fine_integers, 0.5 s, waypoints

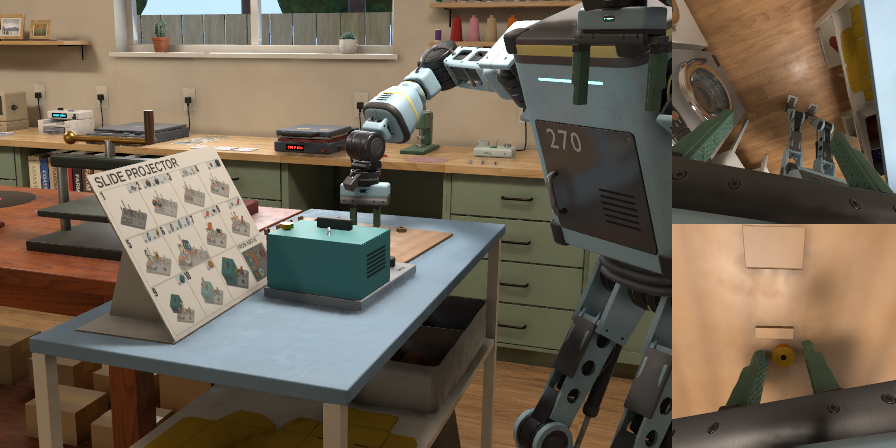R 281 -531 825, 0 0 -100, 79 -62 0, 41. L 333 313 1198, 0 0 -100, 15 -99 0, 110. Base. Camera 1175 1206 1282, -42 -88 -22, -90 43 0
28133,-53142,82517,-28247,-13724,34,4128,33261,31315,119799,31306,2336,-33,11000,0,0,0

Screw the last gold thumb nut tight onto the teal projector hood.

28057,-53092,82277,-28247,-13724,34,128,33261,31331,119794,31304,2337,-34,11000,-3,-1,0
